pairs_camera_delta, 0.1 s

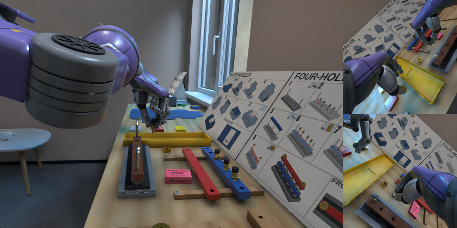R -53 24 605, -4 98 18, 95 -2 31, 4, tips 16 37 125, 24 54 125, 7 57 126, -10 42 57. L -93 -34 772, -4 98 19, -96 -9 27, 36, tips 15 -21 124, 24 -72 125, 6 -72 125, -10 -40 66. Base. Camera 247, 4 -98 -19

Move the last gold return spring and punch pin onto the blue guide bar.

R: position x=+55 y=+3 z=-4 rotation rx=+0.2 ry=+0.1 rz=-0.1 grip=-3 thumb thumb_x=-1 thumb_y=+9 thumb_z=-3 index index_x=-1 index_y=-4 index_z=-1 middle middle_x=+0 middle_y=-6 middle_z=-3 ring ring_x=+0 ring_y=+1 ring_z=-1 | L: position x=+0 y=+0 z=+0 grip=+1 thumb thumb_x=+0 thumb_y=+0 thumb_z=+0 index index_x=+0 index_y=-1 index_z=+0 ring ring_x=+0 ring_y=+0 ring_z=+0 | base forward=+0 left=+0 turn_left=+0.0
